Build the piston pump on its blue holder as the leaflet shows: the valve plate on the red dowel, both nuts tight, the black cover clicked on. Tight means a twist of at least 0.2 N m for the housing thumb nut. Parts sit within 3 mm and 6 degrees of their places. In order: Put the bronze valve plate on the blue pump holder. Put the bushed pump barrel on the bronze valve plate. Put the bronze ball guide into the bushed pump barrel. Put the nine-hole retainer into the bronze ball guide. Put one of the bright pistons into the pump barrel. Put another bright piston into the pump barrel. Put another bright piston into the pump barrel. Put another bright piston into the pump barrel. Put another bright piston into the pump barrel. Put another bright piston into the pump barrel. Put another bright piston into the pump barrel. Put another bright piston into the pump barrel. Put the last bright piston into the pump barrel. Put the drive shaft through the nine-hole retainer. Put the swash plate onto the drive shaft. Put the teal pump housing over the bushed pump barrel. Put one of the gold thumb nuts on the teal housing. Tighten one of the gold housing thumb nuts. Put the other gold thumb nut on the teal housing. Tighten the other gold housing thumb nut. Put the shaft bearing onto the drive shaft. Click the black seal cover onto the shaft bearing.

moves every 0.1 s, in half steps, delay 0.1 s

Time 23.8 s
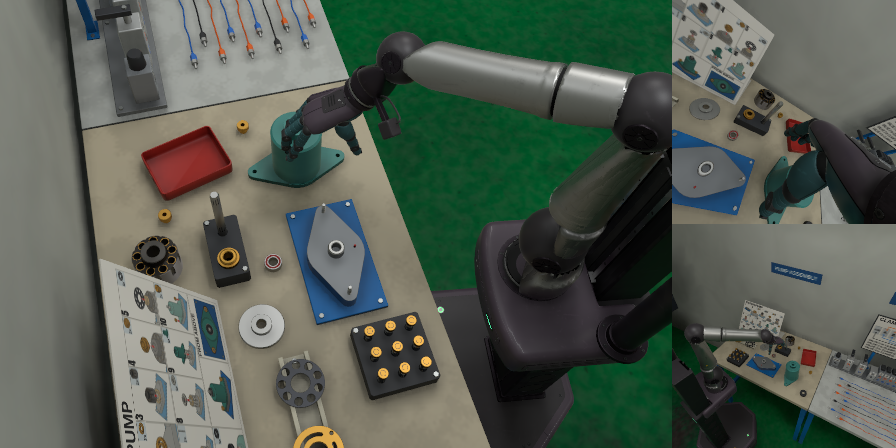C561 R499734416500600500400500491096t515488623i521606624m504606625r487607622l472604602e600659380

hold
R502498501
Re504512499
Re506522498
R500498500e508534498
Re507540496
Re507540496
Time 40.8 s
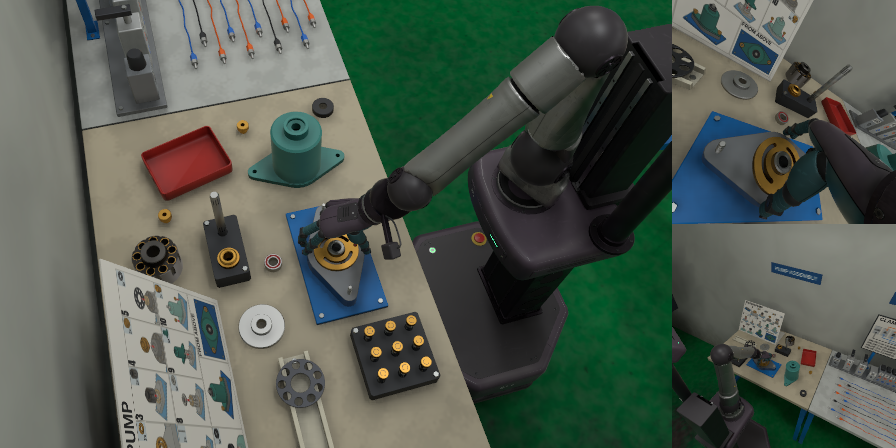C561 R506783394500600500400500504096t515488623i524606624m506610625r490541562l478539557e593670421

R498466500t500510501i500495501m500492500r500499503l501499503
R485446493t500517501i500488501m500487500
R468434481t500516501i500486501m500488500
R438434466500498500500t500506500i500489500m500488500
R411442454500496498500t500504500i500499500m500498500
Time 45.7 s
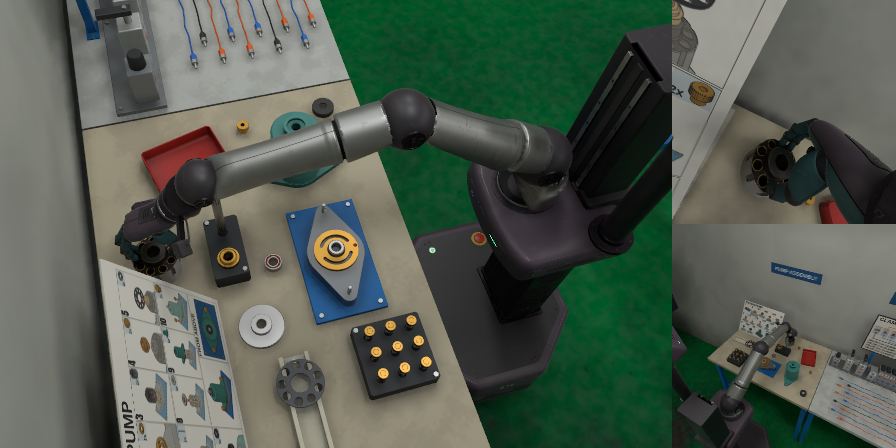C561 R420779388500600500400500494054t515512624i524582626m506581625r490540566l478539560e532711416

Rt500504500i500495500m500495500
Rt500504500i500495500m500495500
Rt500504500i500495500m500495500
Rt500499500i500498500m500499500
Rt501514498i499492499m500494498r500500498l501500498
Rt502531492i499485496m500486495r500500497
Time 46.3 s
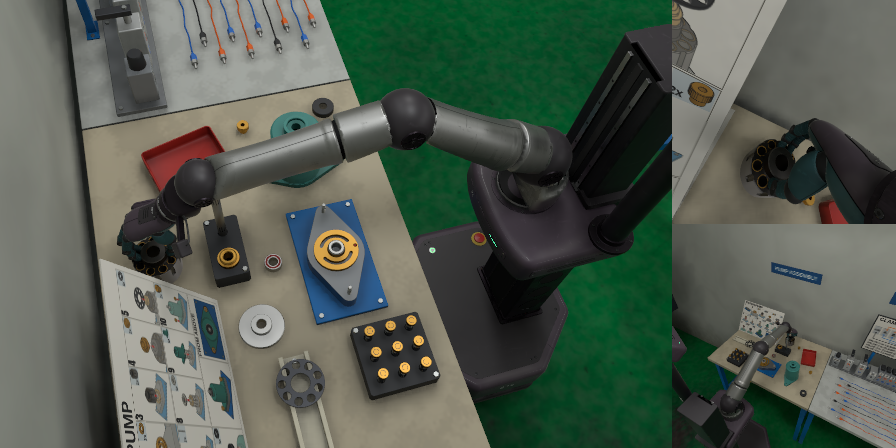C561 R420778388500600500400500494044t515516624i524576626m506575626r490540566l478539560e532711416

Rt504542485i498479494m499480492r500500497l501500497
Rm499481493r500500497
Rt504541485i497477494m499479493r500500497l501500497
Rr500500497
Rr500500497l500500498
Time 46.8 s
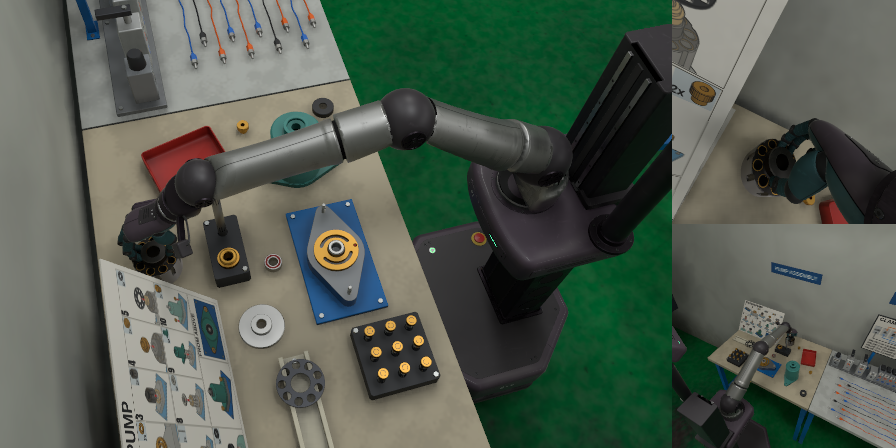C561 R420779388500600500400500494039t515520624i524574625m505573625r490540561l479539556e532711416

Rt505541484r500500497l500500498
hold
Rr500501498l500501498
hold
R502496502
R500494502r499501499l500501499
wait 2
Rr500501499l500501499
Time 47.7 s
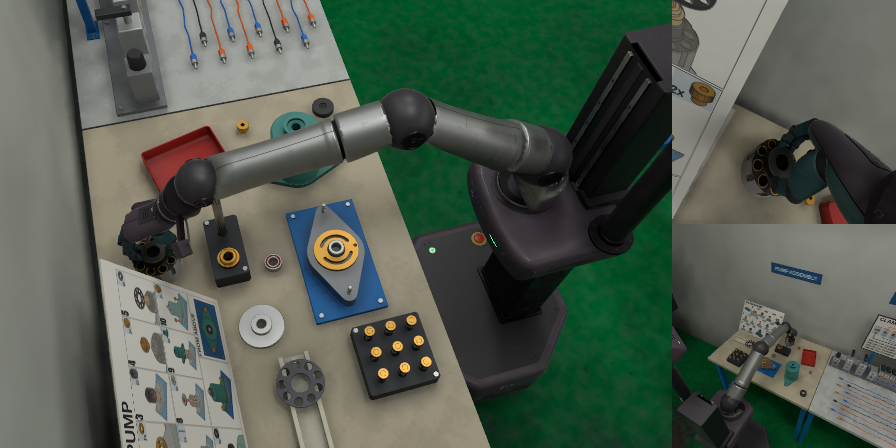C561 R420778388501600500400501494039t515519624i524574625m505573625r490542557l478542551e531711416

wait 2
R502492502
R502488502
R502484502
R502482502
R502478502
R502472502
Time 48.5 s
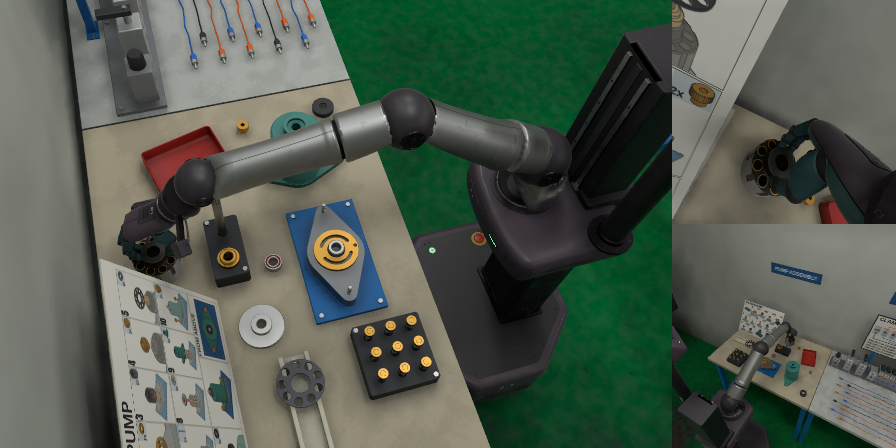C561 R420778388501600500400501494039t515519624i524574625m505573625r490542556l478542551e532710416

R502462502
R502450502
R504438502
R506418501
R508402501
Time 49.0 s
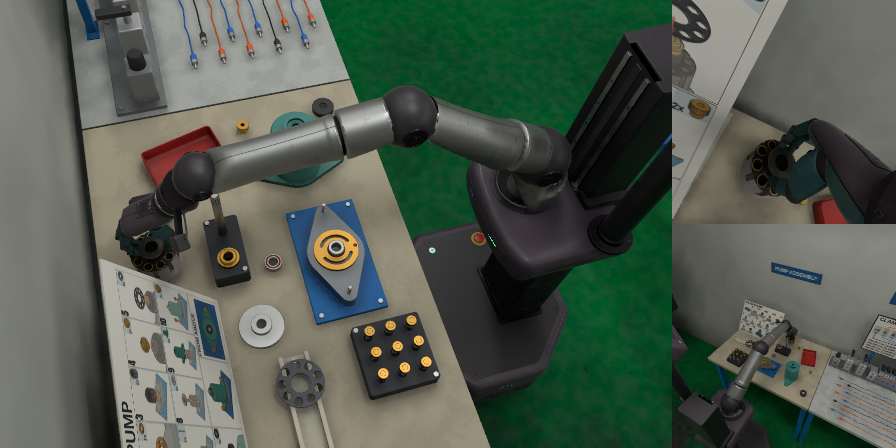C561 R420773389501600500400501494039t516519624i524574626m505573626r490542556l478542551e532709417

R512392503
R518386502
R526380503
R539374504
R551374505
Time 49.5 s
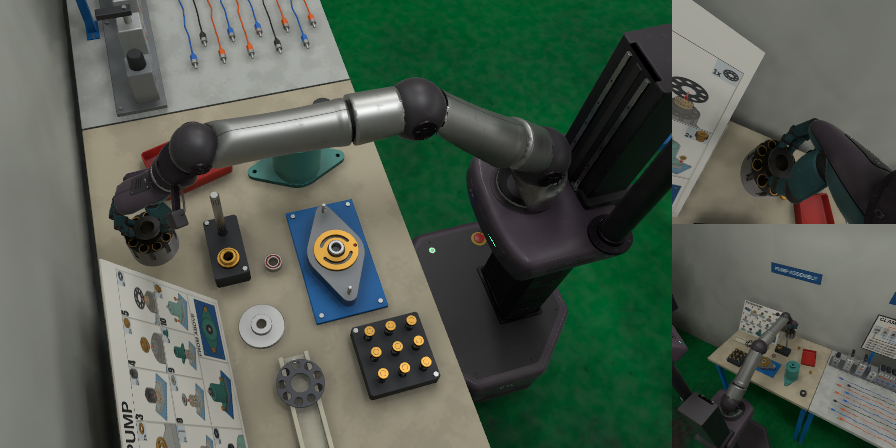C561 R422753389500600500400500494039t516519624i524574626m505573626r490542556l478542551e536705417

R565380508500498502500
R577390509
R591406509
R601422510
R613440509
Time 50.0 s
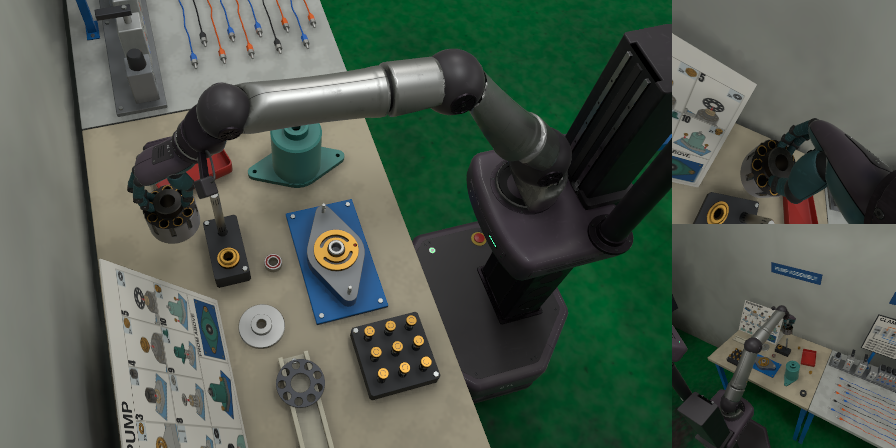C561 R436732390499600500400499493039t516519624i524574626m505573626r490542556l478542551e548691419

R622458510500498500500
R626474510
R626490512
R626504510
R624516510
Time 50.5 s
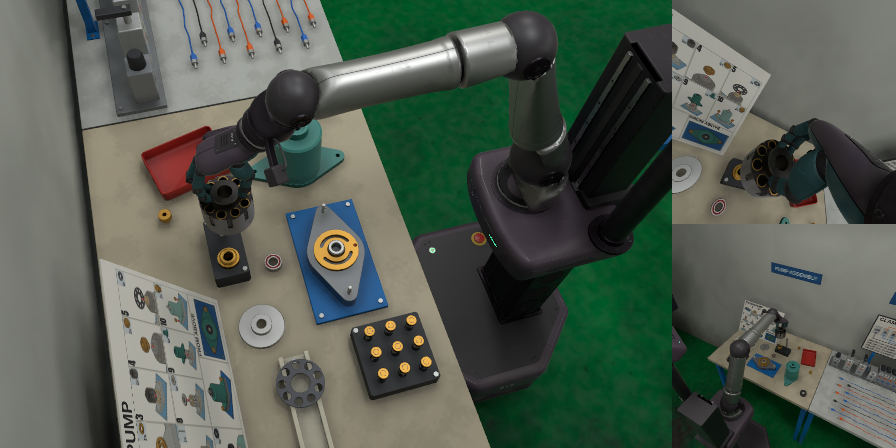C561 R461728391499600500400499493039t516519624i524574626m505573626r490542556l478542551e571676424

R622526510500498498500
R618532511
R610540512
R603544510
R593548507
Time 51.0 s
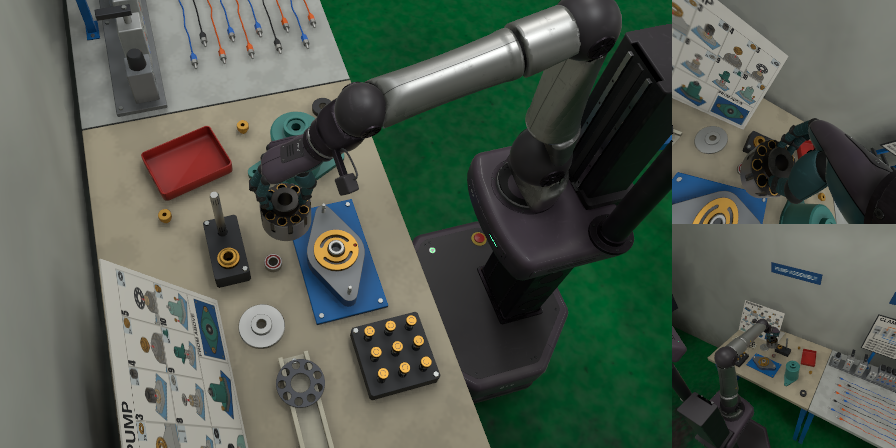C561 R485737393500600500400500492039t516519624i524574626m505573626r490542556l478542551e592669429

R585548506
R573548507
R563546508
R553542507
R543540504
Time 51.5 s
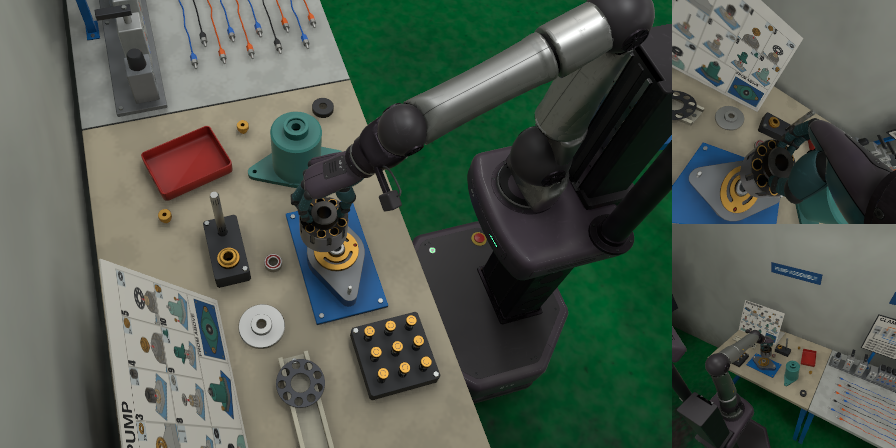C561 R500749394500600500400500492039t516519624i524574626m505573626r490542556l478542551e605669432

R534536503500498500500
R524532502
R516526502
R510518503
R506510501
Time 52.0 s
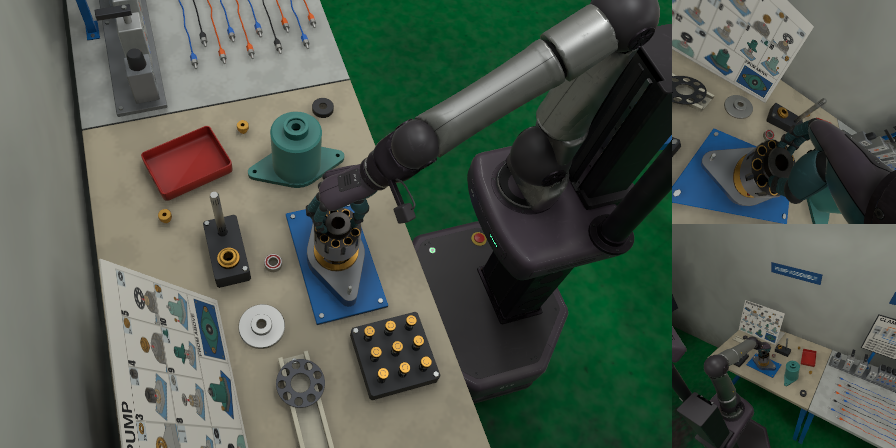C561 R506759394500600500400500491039t516519624i524574626m505573626r490542556l478542551e607669432

R504504502
hold
hold
hold
hold
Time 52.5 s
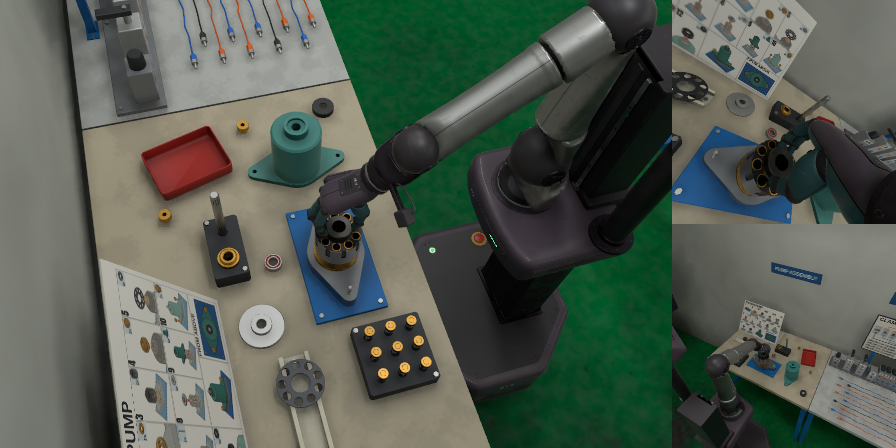C561 R506761394500600500400500491039t516519624i524574626m505573626r490542556l478542551e606669432

hold
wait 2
R500490502498496500500
R498494502498492502500
R498502502498492502500
R500510502
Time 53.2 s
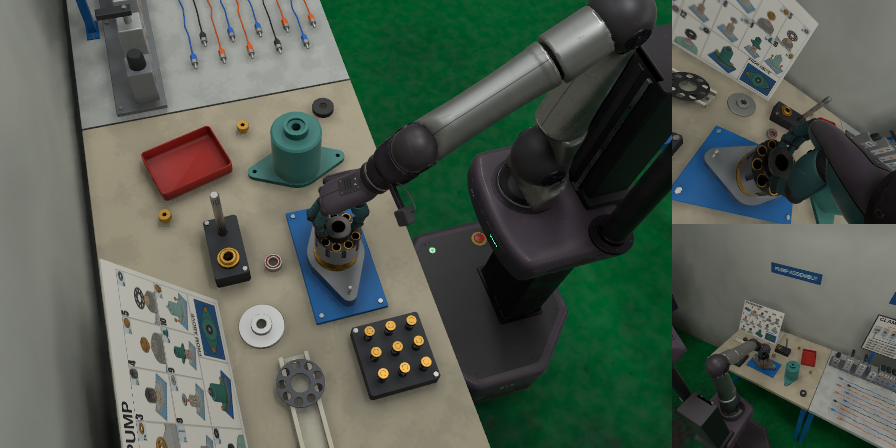C561 R506762394500600499401500488039t516519624i524574626m505573626r490542556l478542551e605669432

R502512502
R502510502
R502502502
hold
hold
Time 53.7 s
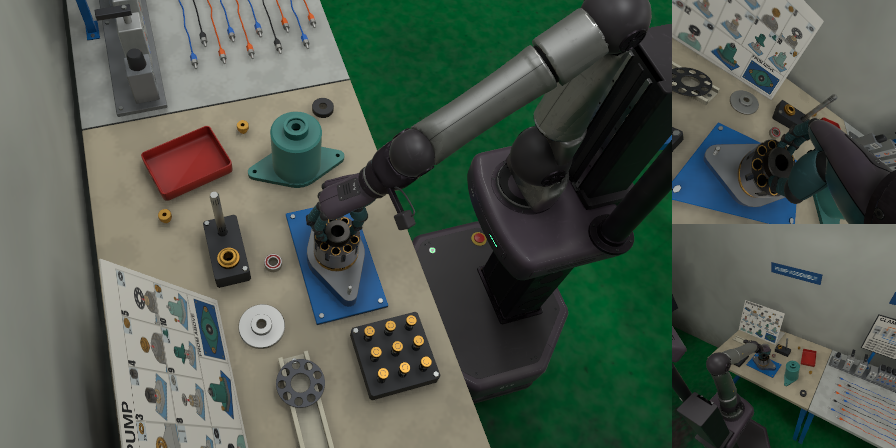C561 R506766394499600499401499487039t516519624i524574626m505573626r490542556l478542551e603669431

hold
R502500502t502532490i498483496m501484494r500501500
R500502502t500511498i499494499m500494498r500501500
Rt500499500i500501500m500501500r500499500
Rt500497500i500503500m500503500r500499500
Rt500496500i500506500m500505500
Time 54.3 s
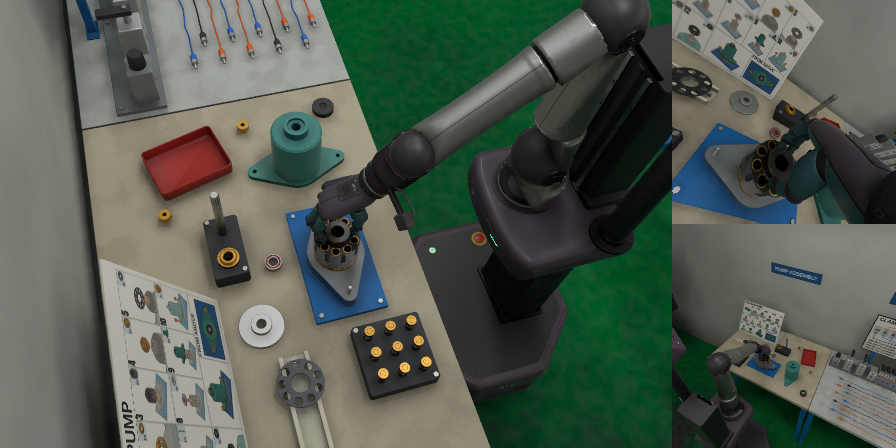C561 R506766394499600499401499487042t516517625i524574626m504573626r490543556l478542551e603668431

Rt500490500i500512500m500512500r500499504l500498503
Rt500492500i500507500m501508500l500499503
Rt499497500r500499507l501498506
Ri500499500l500500503
Rt499502500r500500504l500500503
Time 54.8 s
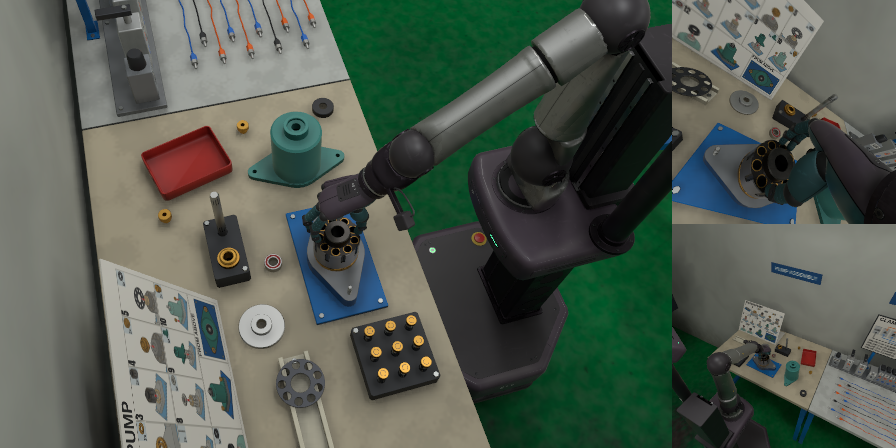C561 R506766394499600499401499487061t516508625i524584626m505584626r490541561l478540555e603669431

R502500502r500500502l500500502
Rt500501500r500500502
R502500502m501499500
R502500502l501500501
hold
Rl500499501
Rl500499501
R500488502
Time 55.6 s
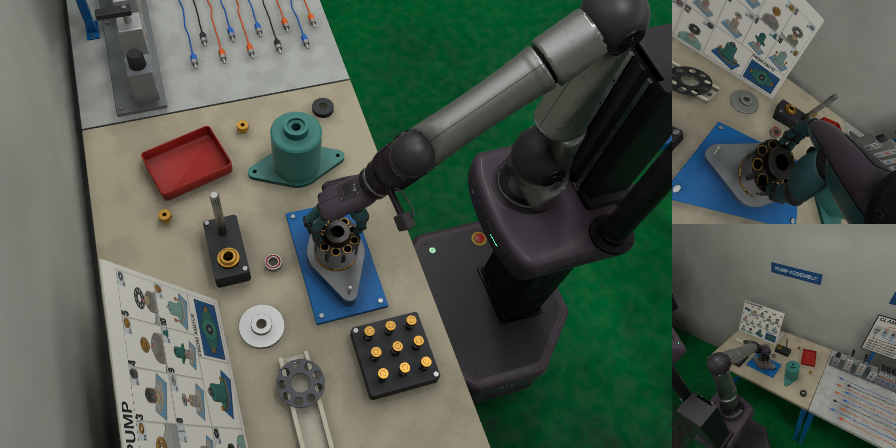C561 R506766394499600499401499487059t515510625i524584626m507583626r490540566l479540559e603669431

R500472502
R488454501
R468444499
R456446498
R456458498
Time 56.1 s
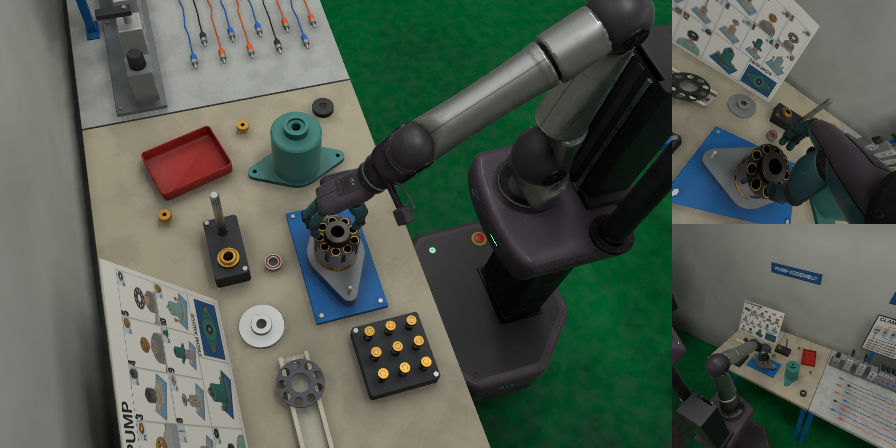C561 R504761394499600499401499487059t515510625i524584626m507583626r490540566l479539560e604669432

R468474499
R482486502
hold
R498498502
hold
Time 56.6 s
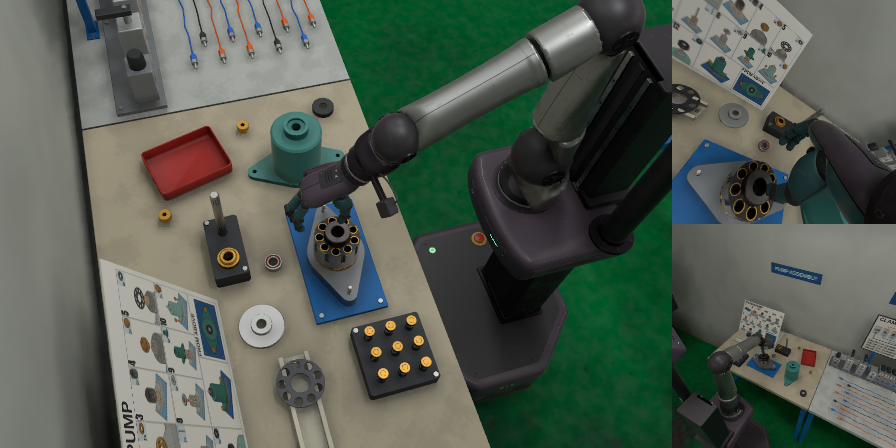C561 R498755393499600499401499487059t515510625i524584626m507583626r490540566l479539560e601669431

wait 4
R500498500
hold
hold
R502498502
hold
hold
Ri499501500m500499499
Rt500495501i498507501m499489496
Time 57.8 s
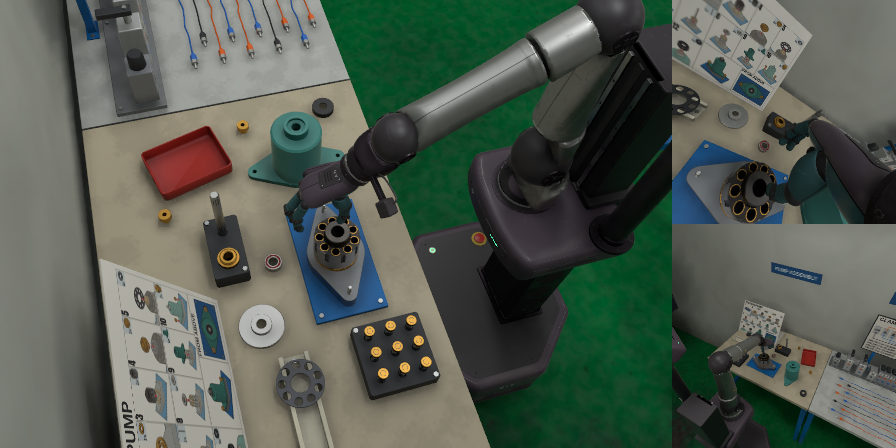C561 R498755393499600499401499487059t515510625i524584626m507583626r490540566l479539560e601669431

Rt500487500i495514500m498470480
Rt500481499i494517499m499465462
Rt500484498i493514497m501475459
hold
hold
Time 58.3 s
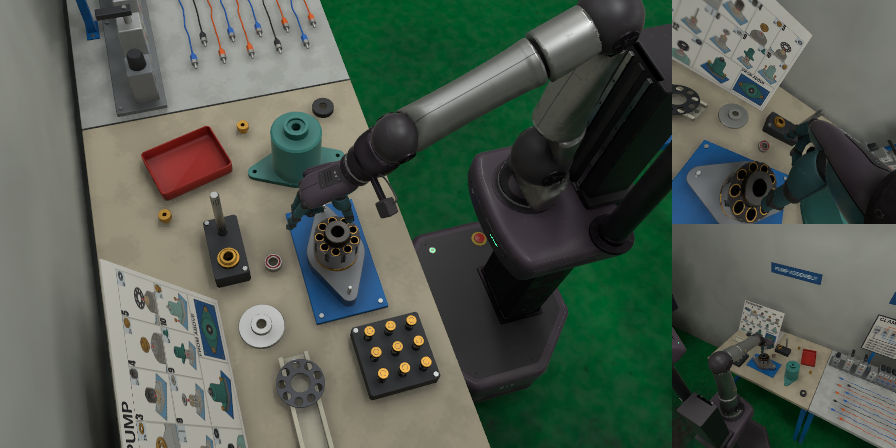C561 R498755393499600499401499487068t515491624i517603625m505545588r490540566l479539560e601669431

Ri500503499m500500494
hold
R498494496t500511501i500488500
R489488487i500488501
R469490467504498502500t500512500i500488498
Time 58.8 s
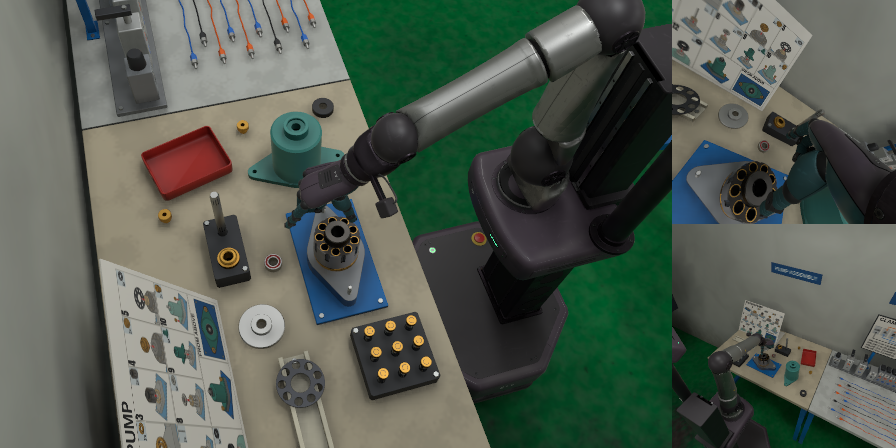C561 R498755393499600499401499487066t515491624i515601625m506544574r490540566l479539560e601669431

R441500445510494503500t500510495i500488486
R413518434515492505500t500511489i500488483
R394534438516490504500t501512484i500495490
R383550457518490504500t500505490i501498494e373538452
R378558482520488504500t500503494i500500499
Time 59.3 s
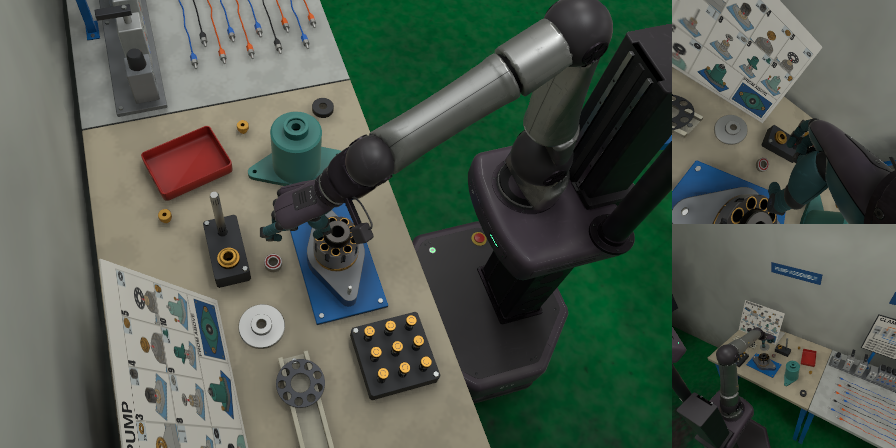C561 R485756383498600506401499483035t516512614i515579610m506544574r490540566l479539560e586671425

R380568507520488504500t500503500i501496499m500500499l500500499
R386574531521488506500t500502498i500500499m501500500l501500500
R404576543519490506500t500503500i501496498m500500499r500500499l500500499
R426576545515492505500t500506499i501494497m500500497r500500497l500500498
R451566539510494503500t501499499i500502500m500500501r500500501l500500501
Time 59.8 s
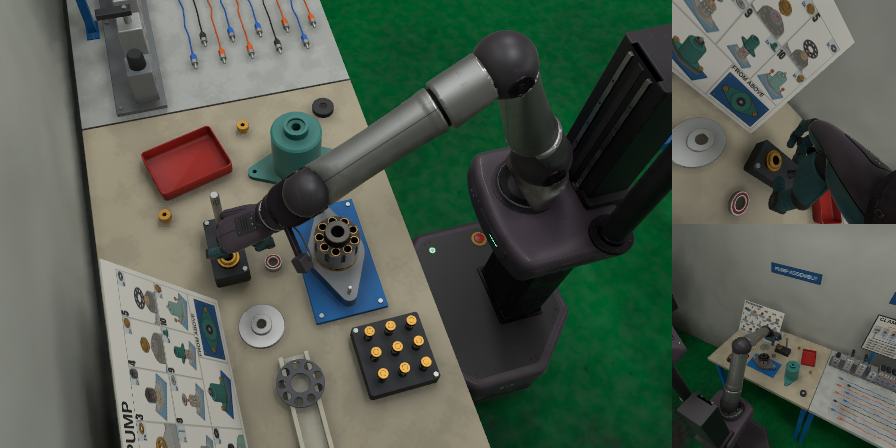C561 R461770384495598520403500475029t515517608i516577608m506544574r490540566l479539559e562681418

R473552529t500498499i499504501l500500501
R487534515m500500502r500500502
hold
R500506504
hold
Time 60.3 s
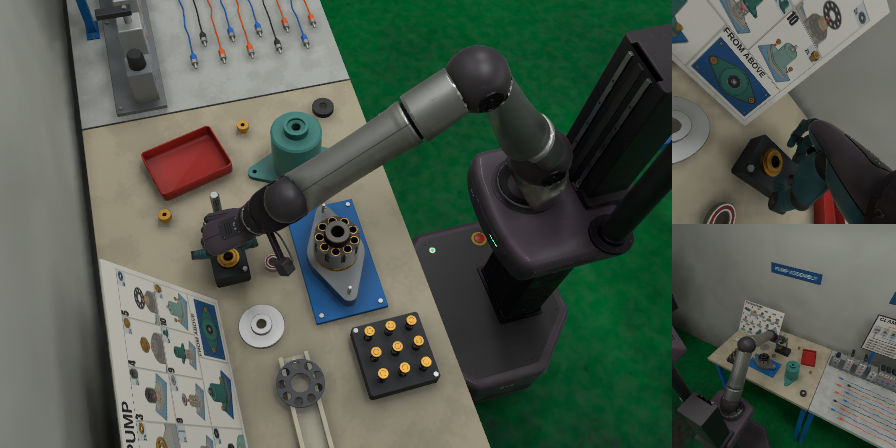C561 R454780390493597525404500472030t516516607i516578608m506544574r490540566l478539560e555686416

hold
R502498502
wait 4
R500512502
R500524502
R500534502
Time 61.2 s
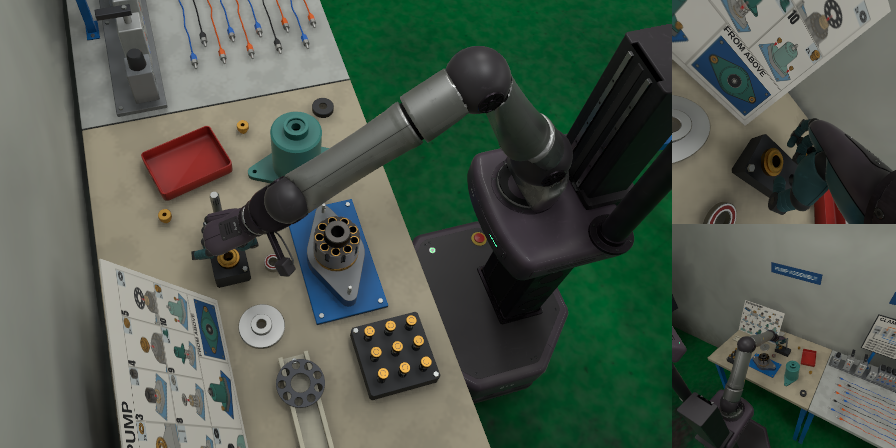C561 R454781390493597524404500473030t516516607i516578608m506544574r490540566l478539560e555686416

R500532500t501502499i501495500
R500522500t501503499
R502512502t501506499i501495500
Rt500504500i500495500
Rt500499500i500499500
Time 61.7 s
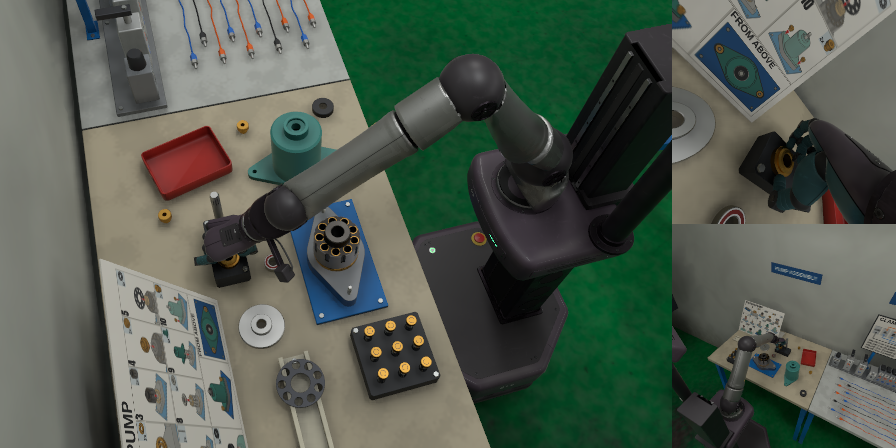C561 R454787390493597525404500473025t516519607i517573608m506544574r490540566l478539560e553688414

Rt500501499i500497499m500500499r500500499
Rt501504499i501495498m500500497r500500497l501500497
Rt501507499i501494498
Rm500500497r500500497
R502496500i501494499m500500497r500500497l501501497
R502490500m500500497r500500497
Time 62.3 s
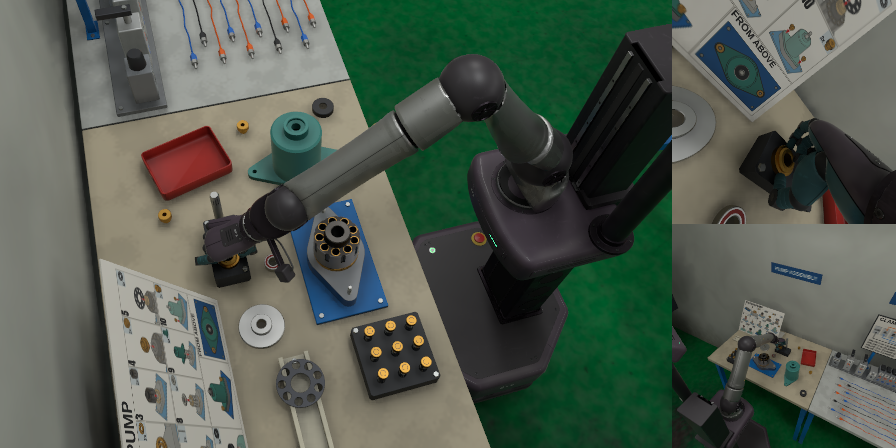C561 R454787390493597524404500473023t516520606i517572607m506544571r490540563l479539557e553688414

R502474500m500500497r500500497
R506456497m500500497r500500497l500500498
R521436488
R548422473m500500497r500501497l500500498
R575420461
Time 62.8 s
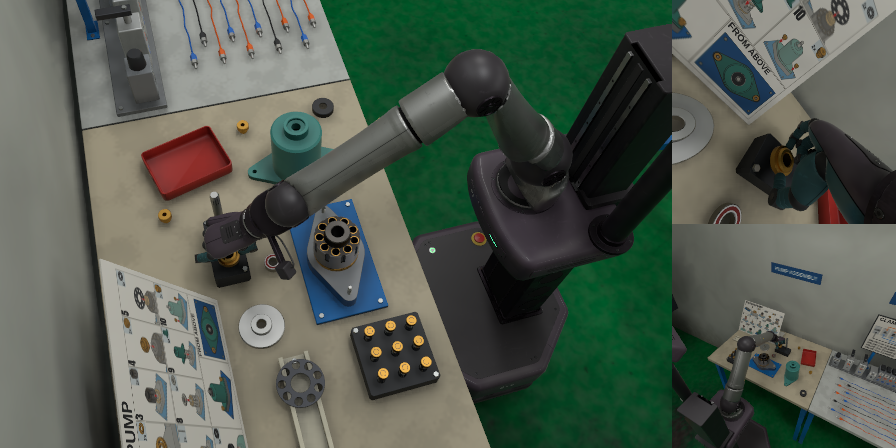C561 R455781389493597524404500473023t517520607i517572608m506544567r491540559l479540553e555686415

R597426459
R611436467m500501498r499501499l500501499
R619444483
R622450498
R624456516r500502499l500501500
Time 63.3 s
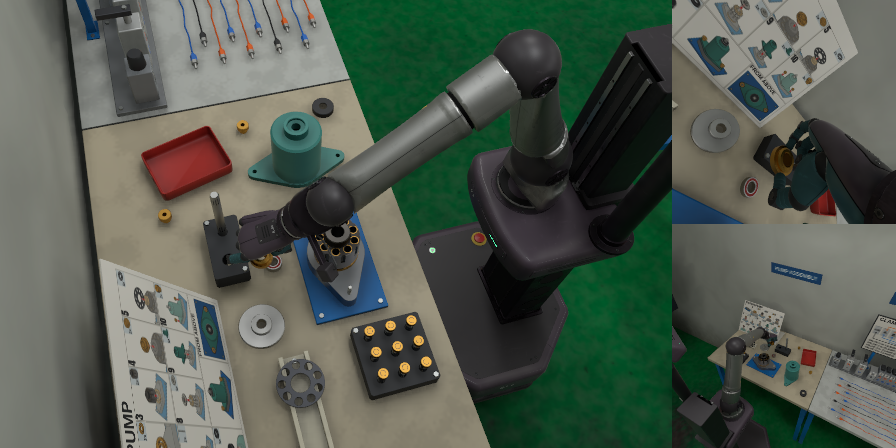C561 R473767381492597524404499472023t517520607i517572608m506545563r490542556l479541551e573676416

R622462535
R618470553
R605482564
R586496564
R559508555
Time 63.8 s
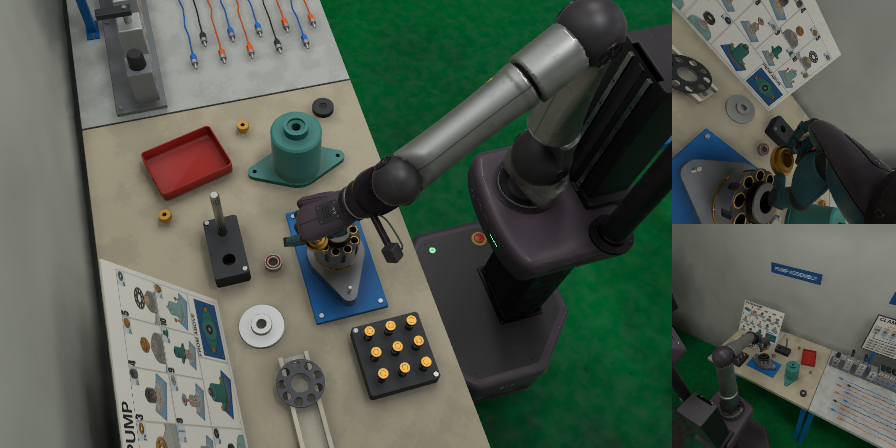C561 R498760388492597524404499472023t517520607i517572608m506545563r490543556l478542551e595669427

R536516537
R516516519
hold
R502504504
hold
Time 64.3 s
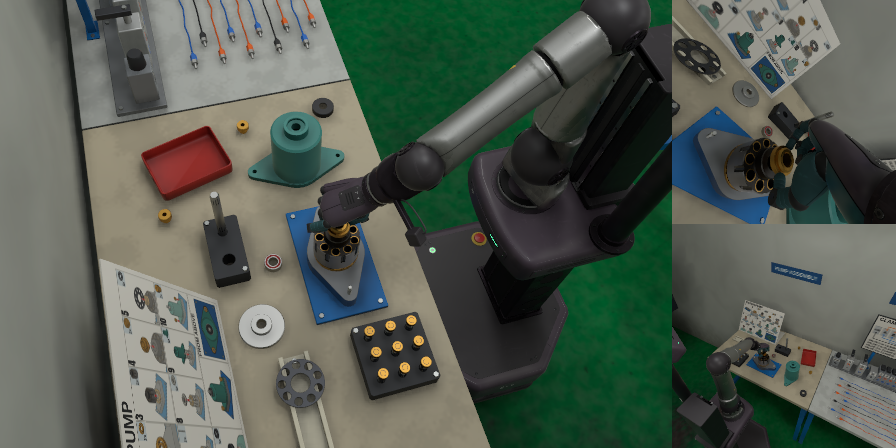C561 R506762395493597524404500472023t517520607i517572608m506545563r490543556l478542551e603669431

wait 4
R500502504t499506498
R498508504
R499512506
R500514504
R500514502
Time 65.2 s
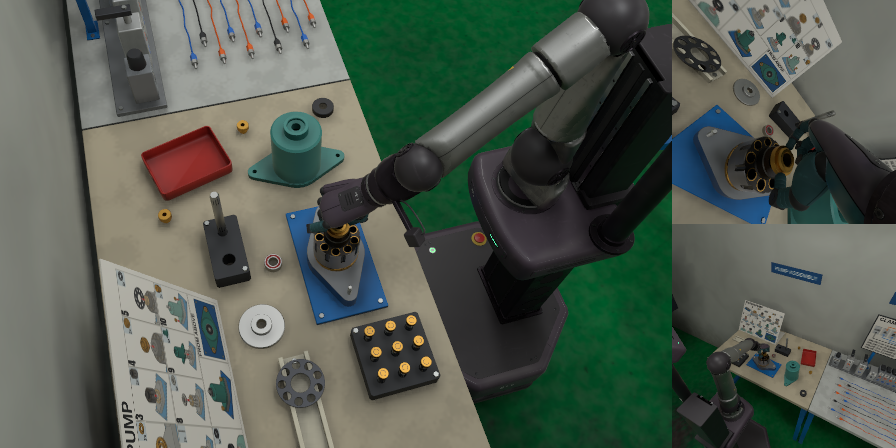C561 R505764395493597525404500472023t516521607i517572608m506545563r490543556l478542551e602669430

R502514502
hold
hold
R500500502
hold
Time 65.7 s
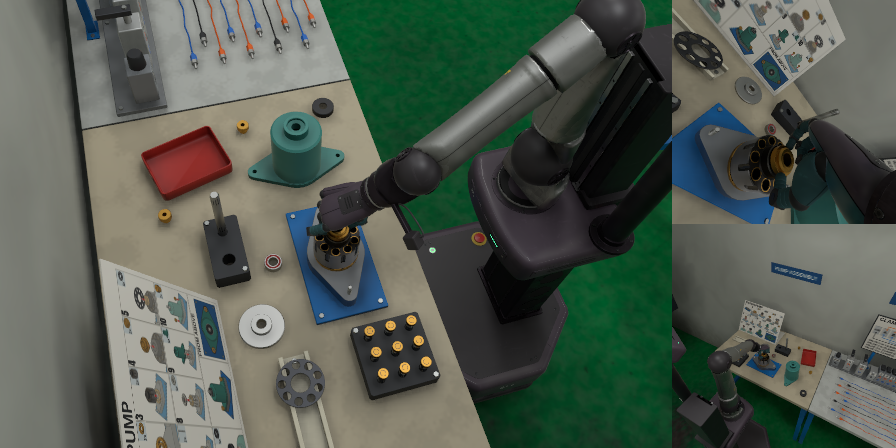C561 R505766395493597524404500473023t516521606i517572608m506545563r490543556l478542551e601669430

hold
R500500502t500503499i500497499
Rt500501500i500499500
R500502502t500498500i500502500
Rt499496500i500504500
Rt499495501i500505500
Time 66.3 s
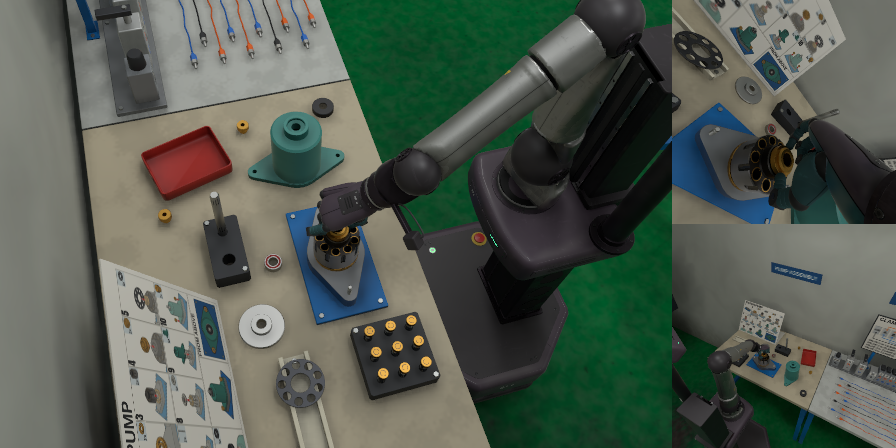C561 R505766395493597525404500472025t516520607i517573608m506545563r490543556l478542551e600669430

hold
Rt500499500m500499504r500498504l500498502
Rm500500506r500499503l501497503
R502492502i499500499m500500506r500498507l501498505
R502480502m500500506r500500504
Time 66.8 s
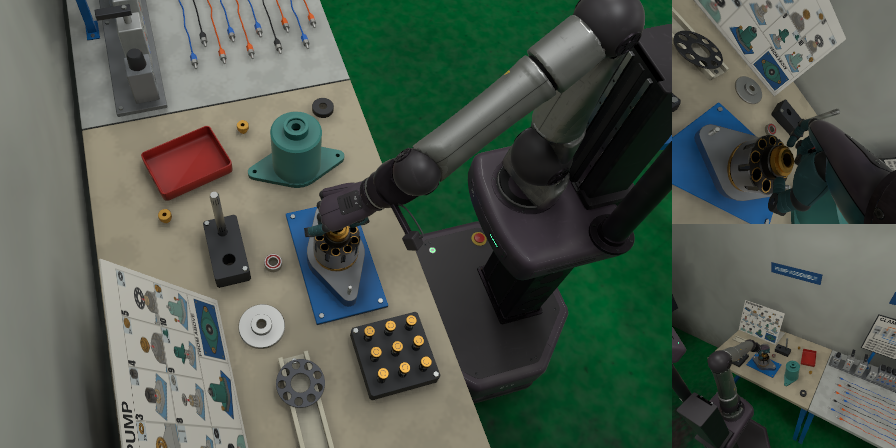C561 R505767395493597524404500473031t515515607i517578608m506544566r490542559l478540553e600669429

R499460494m500499505r500500504l500499503
R496444480m500499504r500500502l500500502
R493436467r500500502l500500502
R492438455
R492450457r500499501l500500502
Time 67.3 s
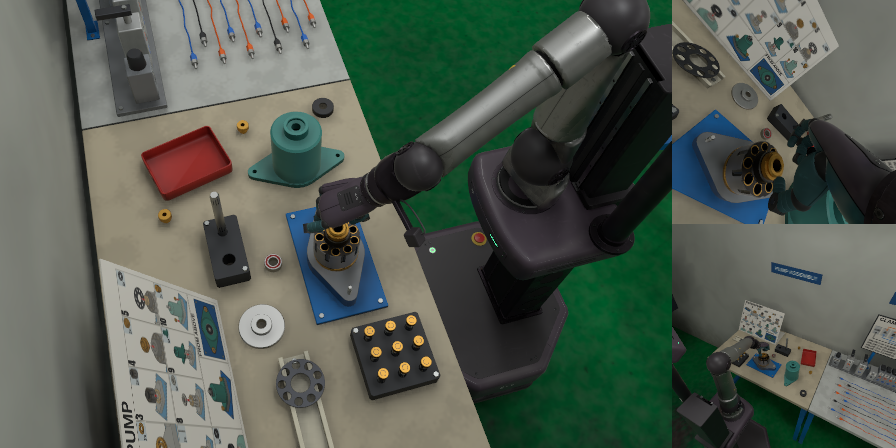C561 R505759393493597524404500473030t515516607i516578607m506543574r490541564l479539558e602669431

R493464465r500499501
R496478478
Rr500500501
hold
R500498500
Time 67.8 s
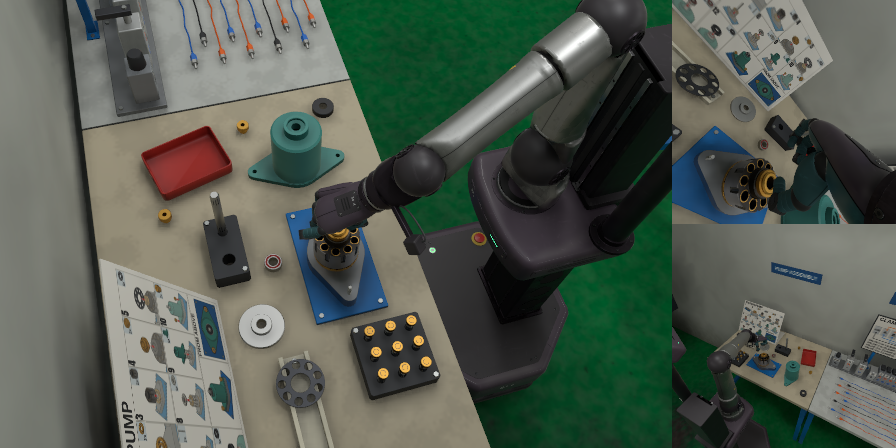C561 R503752386493597525404500473030t515516607i516578607m506543574r490540566l478539560e601669430

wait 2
Ri500500501
Rt501498504i500503506m500500505
Rt502492512i501512514m499505522
Rt501483516i504521516m499528544
Rt500477511i505521509m500552543
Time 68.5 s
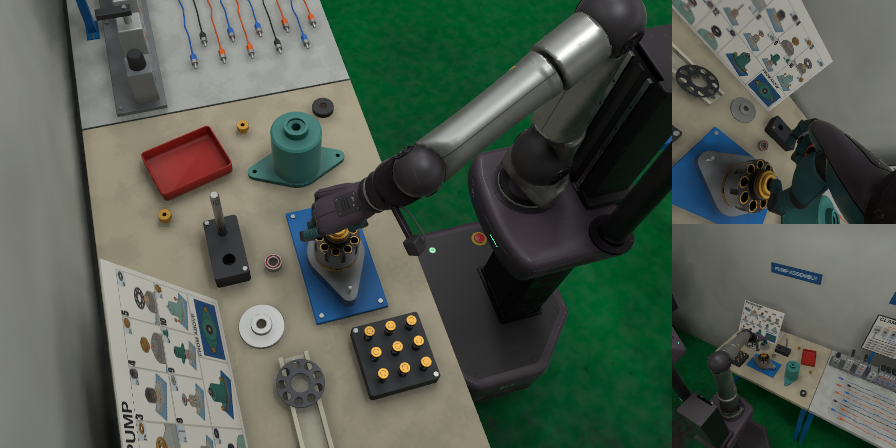C561 R503752386493597525404500473041t517510616i516588619m506545590r490541566l478539560e601669430

Rt501482504i505510503m501555526
Rt499491500i505504500m501537506
Rt498496499i503502500m501516500
hold
hold
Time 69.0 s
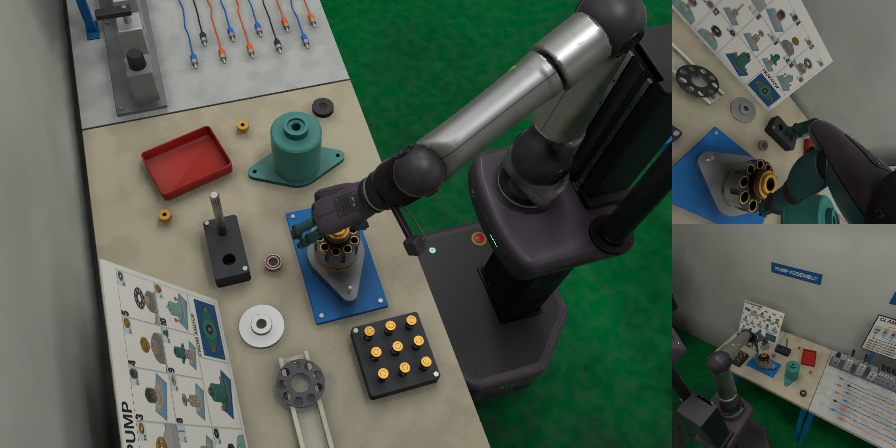C561 R503752386493597525404500473096t516489623i524605624m506606625r490541566l478539560e601669430

R497496490
R494494474
R487504443496498498500
R480518416492494497500
R476534396487492495500
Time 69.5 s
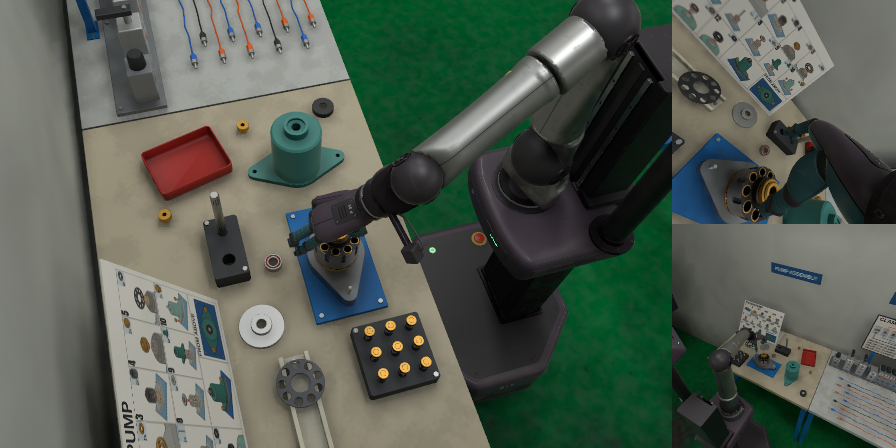C561 R501752380493597524404500472096t515488623i524605624m506606626r490541566l478539560e599669428

R473544386485492493500
R473552384483492494500
R473558384481490494500
R473562386481490494500
R473566388482490496500e422538443
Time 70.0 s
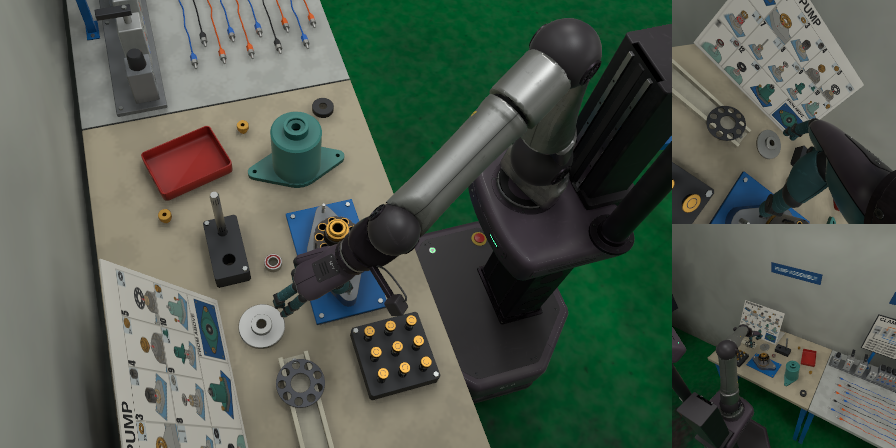C561 R496762356497599513406501466096t515488623i524605624m506606626r490541566l478539560e584673417

R474570392484490496500
R477574402484492496500
R480572418486492497500
R486568435490494499500
R490554461
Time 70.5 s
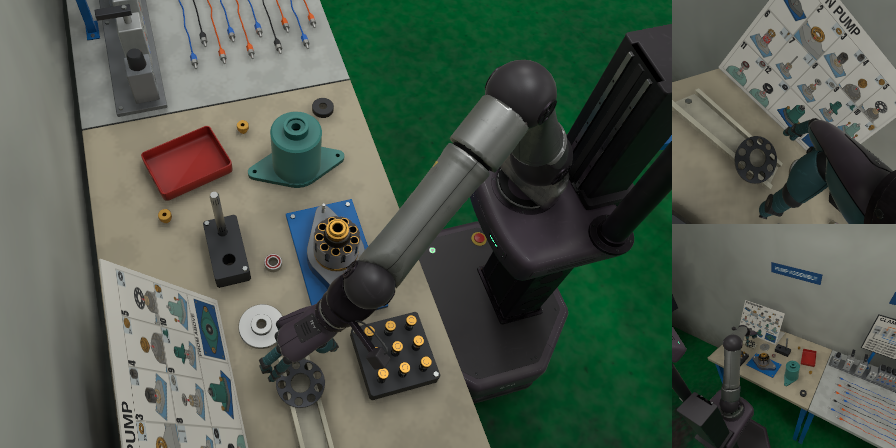C561 R490777334500600502408501460096t515488623i524605624m506606626r490541566l478539560e569681405

R496538478496498500500
R499522494
hold
hold
hold
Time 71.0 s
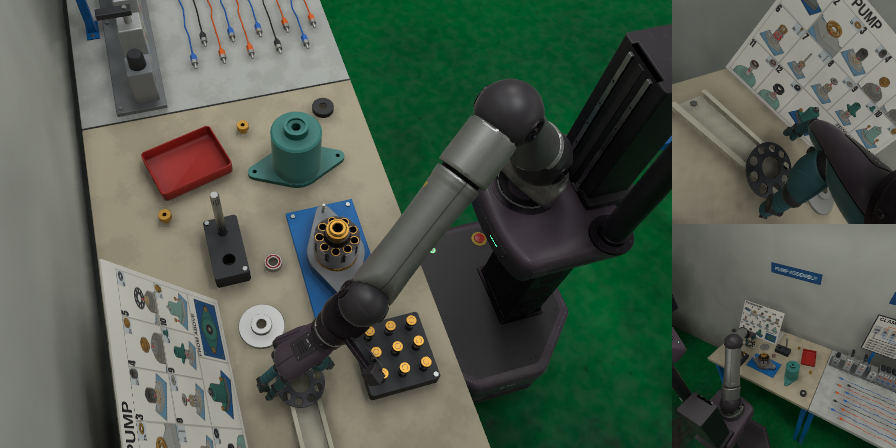C561 R489784330500600500409500459096t515488623i524605624m506606626r490541566l478539560e565685400

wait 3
R502510502
R504524502
R504534502
R504534502
R502522504
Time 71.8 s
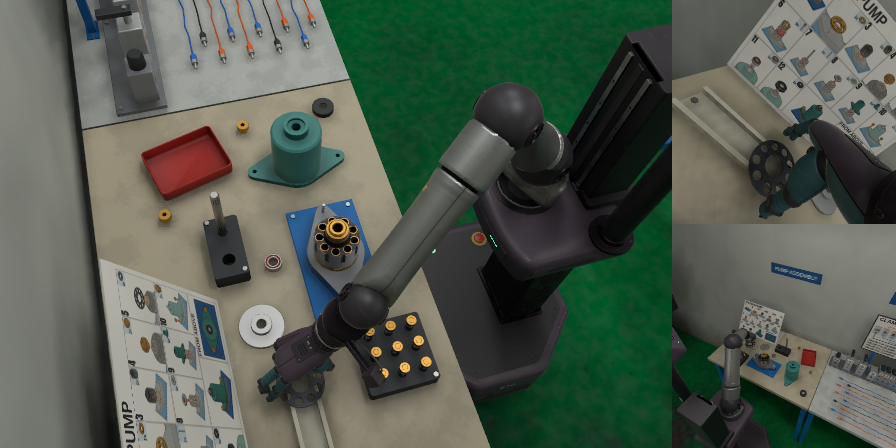C561 R490787330500600500409500459096t515488623i524605624m506606626r490541566l478539560e564686398

hold
hold
R502500502t500510502i500495501m500495500
hold
Rt500509501i500494501
